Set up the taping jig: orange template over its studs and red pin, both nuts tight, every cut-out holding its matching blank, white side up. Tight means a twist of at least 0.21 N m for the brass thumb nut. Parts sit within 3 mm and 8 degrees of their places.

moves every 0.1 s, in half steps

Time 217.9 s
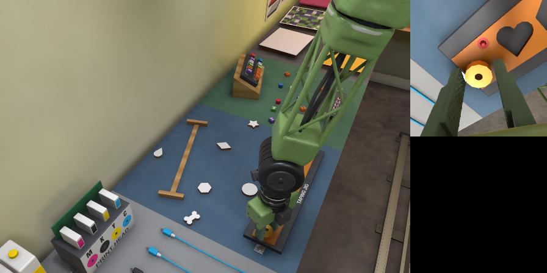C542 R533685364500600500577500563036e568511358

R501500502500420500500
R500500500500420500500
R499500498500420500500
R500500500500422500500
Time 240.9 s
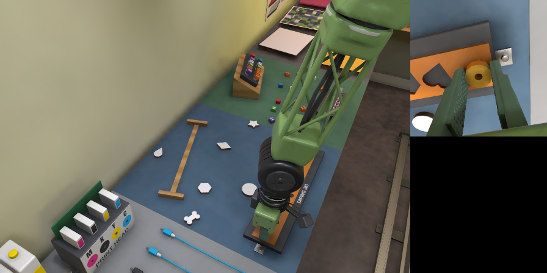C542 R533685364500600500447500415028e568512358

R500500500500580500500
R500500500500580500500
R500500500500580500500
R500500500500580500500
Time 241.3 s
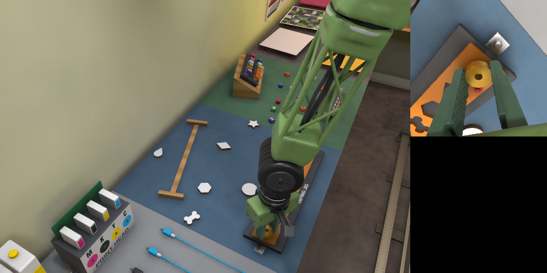C542 R533685364500600500408500460028e568512358

R500500500500580500500
R500500500500580500500
R500500500500580500500
R500500500500580500500
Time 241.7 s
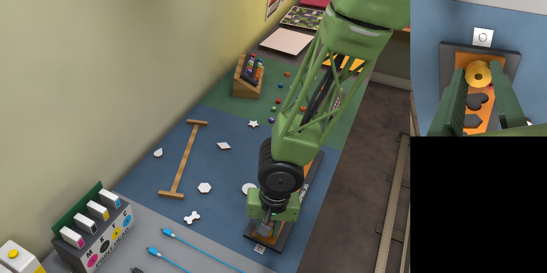C542 R533685364500600500402500520028e568512358

R500500500500580500500
R500500500500580500500
R500500500500580500500
R500500500500580500500
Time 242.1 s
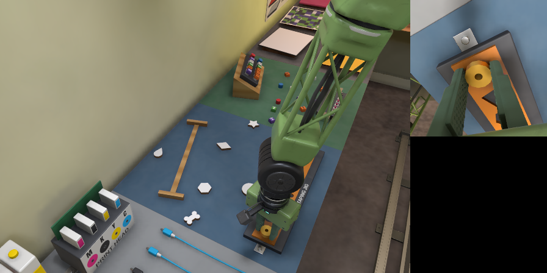C542 R533685364500600500426500567028e568512358

R500500500500580500500
R500500500500580500500
R500500500500580500500
R500500500500580500500
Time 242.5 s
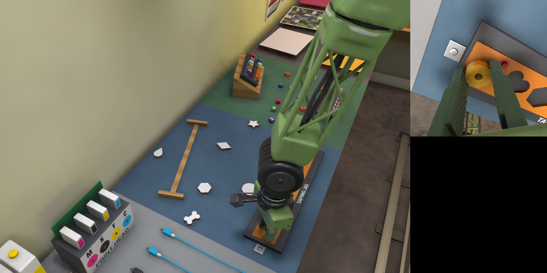C542 R533685364500600500478500598028e568512358

R500500500500580500500
R500500500500580500500
R500500500500580500500
R500500500500580500500
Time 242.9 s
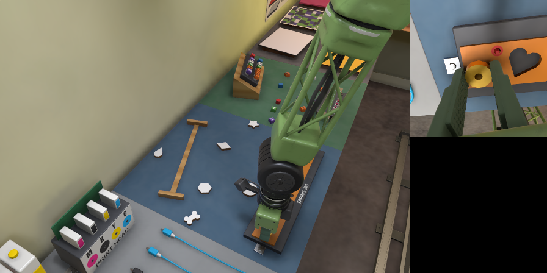C542 R533685364500600500545500590028e568512358

R500500500500580500500
R500500500500580500500
R500500500500580500500
R500500500500580500500
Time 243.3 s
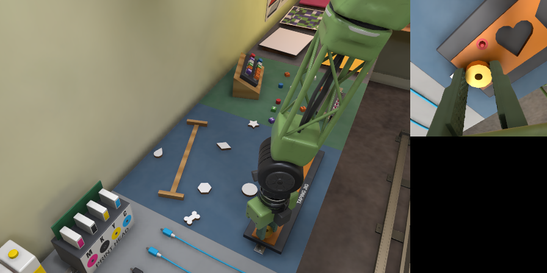C542 R533685364500600500588500548028e568512358

R500500500500580500500
R500500500500580500500
R500500500500580500500
R500500500500580500500
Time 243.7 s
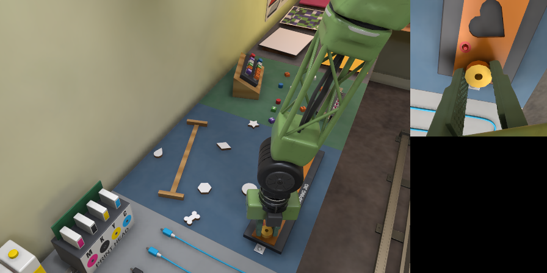C542 R533685364500600500600500496028e568512358

R500500500500580500500
R500500500500580500500
R500500500500580500500
R500500500500580500500
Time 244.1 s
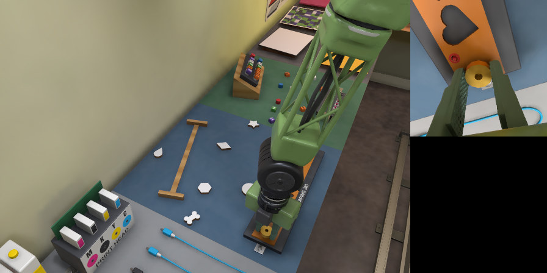C542 R533685364500600500575500434028e568512358

R500500500500578500500
R500500500500578500500
R500500500500580500500
R500500500500570500500
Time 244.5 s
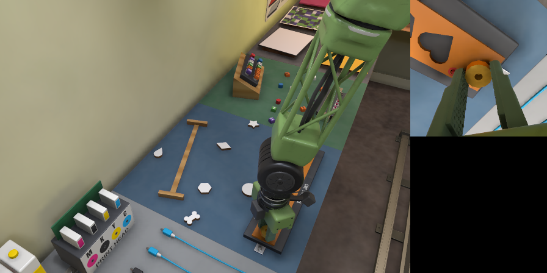C542 R533685364500600500524500403028e568512358

R500500500500540500500
hold
hold
R500500500500500500510
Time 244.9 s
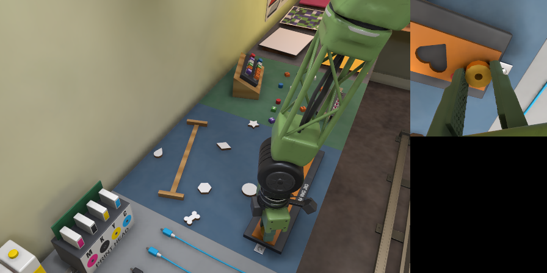C542 R533685364500600500507500400028e568512358

R500500500500500500508
hold
hold
hold
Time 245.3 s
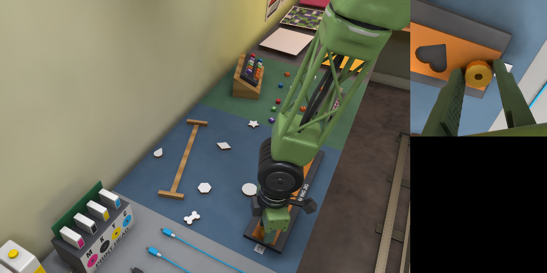C542 R533685364500600500507500400036e568512358

R500500500500476500500
R500500500500442500500
R500500500500424500500
R500500500500420500500
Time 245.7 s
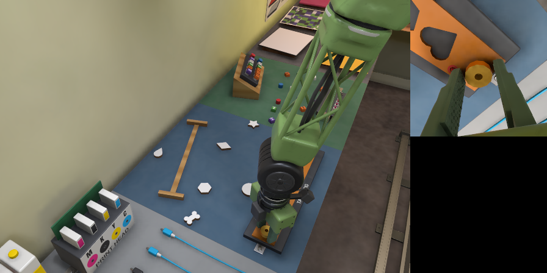C542 R533685364500600500541500409036e568512358

R500500500500420500500
R500500500500420500500
R500500500500422500500
R500500500500422500500
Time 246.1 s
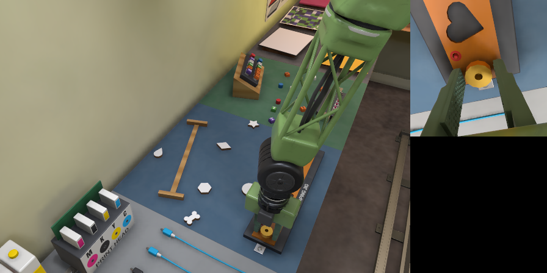C542 R533685364500600500589500455036e568512358

R500500500500420500500
R500500500500420500500
R500500500500420500500
R500500500500420500500
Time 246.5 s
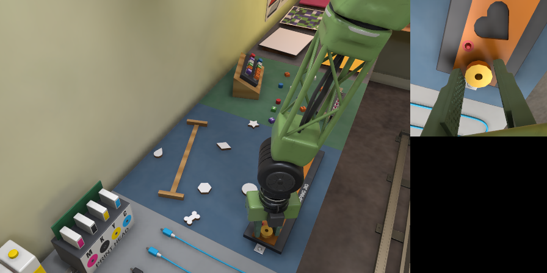C542 R533685364500600500599500515036e568512358

R500500500500420500500
R500500500500420500500
R500500500500420500500
R500500500500420500500
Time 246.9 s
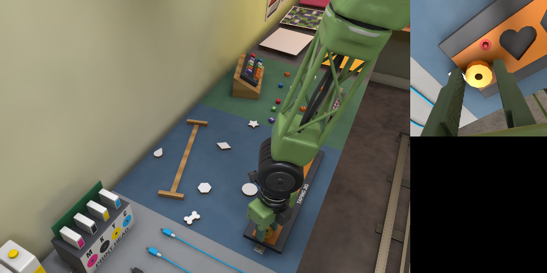C542 R533685364500600500577500563036e568512358

R501500502500420500500
R501500502500420500500
R500500500500420500500
R499500498500420500500
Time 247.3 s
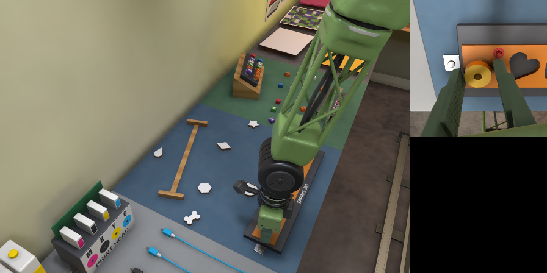C542 R533685364500600500520500598036e568512358

R500500500500422500500
R500500500500422500500
R500500500500420500500
R500500500500420500500
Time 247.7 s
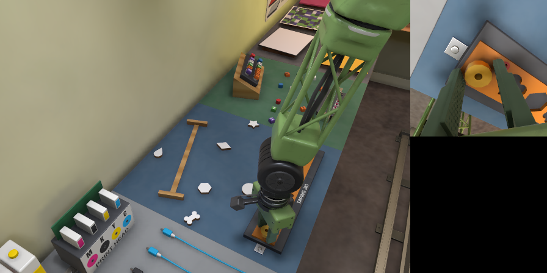C542 R533685364500600500461500592036e568512358

R500500500500420500500
R500500500500420500500
R500500500500420500500
R500500500500420500500
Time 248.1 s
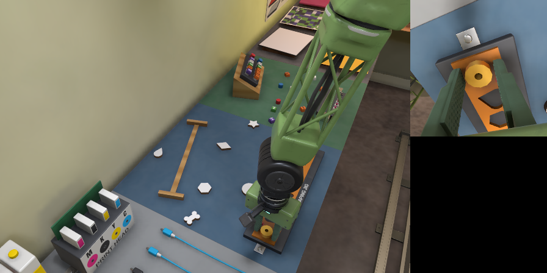C542 R533685364500600500415500553036e568512358

R500500500500420500500
R500500500500420500500
R500500500500420500500
R500500500500420500500
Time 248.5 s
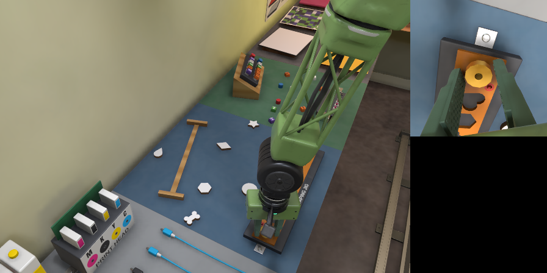C542 R533685364500600500400500494036e568512358

R500500500500420500500
R500500500500420500500
R500500500500422500500
R500500500500422500500
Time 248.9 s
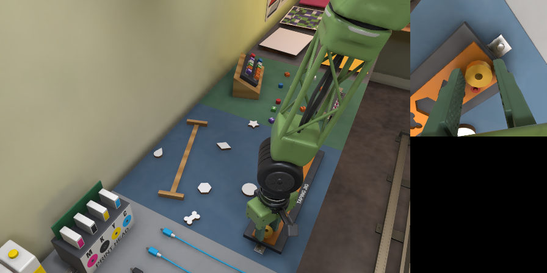C542 R533685364500600500421500439036e568512358

R500500500500420500500
R500500500500424500500
R500500500500450500500
hold
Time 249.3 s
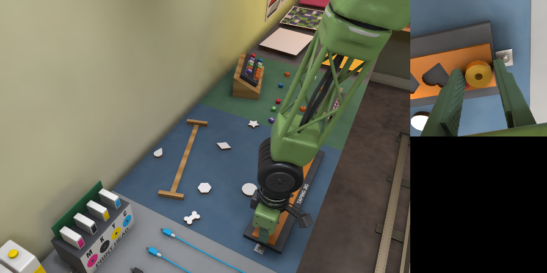C542 R533685364500600500456500410036e568512358

hold
hold
R500500500500500500464
hold
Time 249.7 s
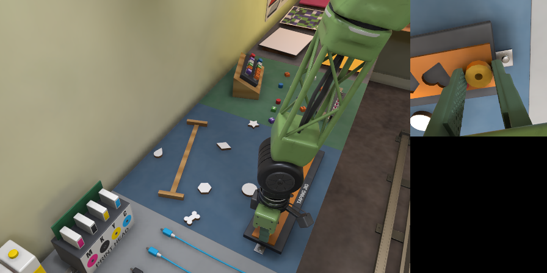C542 R533685364500600500456500410029e568512358

hold
hold
hold
hold
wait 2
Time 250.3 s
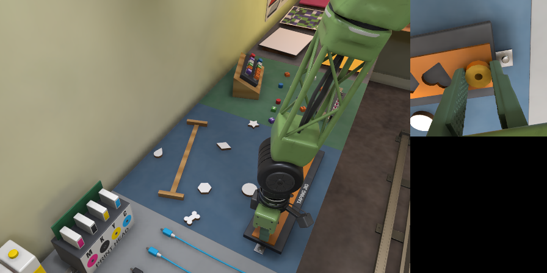C542 R533685364500600500456500410028e568512358

R500500500500534500500
R500500500500568500500
R500500500500580500500
R500500500500580500500
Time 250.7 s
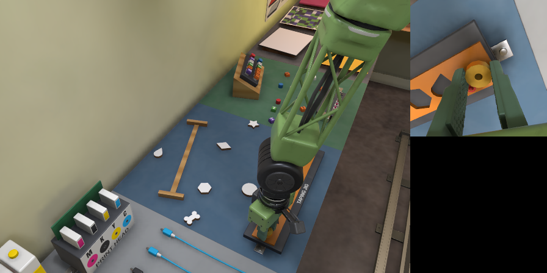C542 R533685364500600500424500435028e567512358

R500500500500580500500
R500500500500580500500
R500500500500580500500
R500500500500580500500
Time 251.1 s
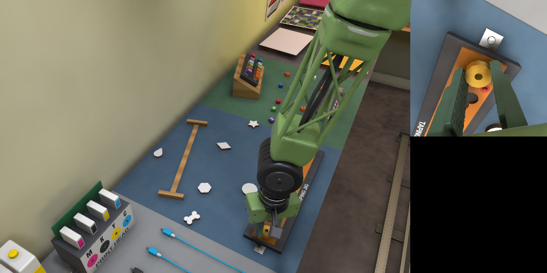C542 R533685364500600500400500490028e567512358

R500500500500580500500
R500500500500580500500
R500500500500580500500
R500500500500580500500
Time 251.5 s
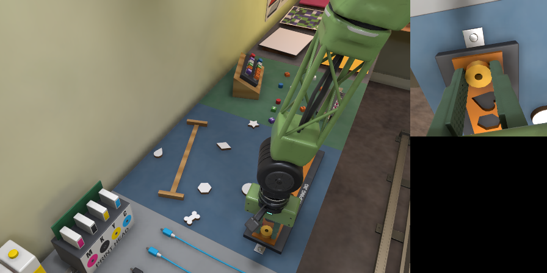C542 R533685364500600500413500549028e568512358

R500500500500580500500
R500500500500578500500
R500500500500578500500
R500500500500580500500
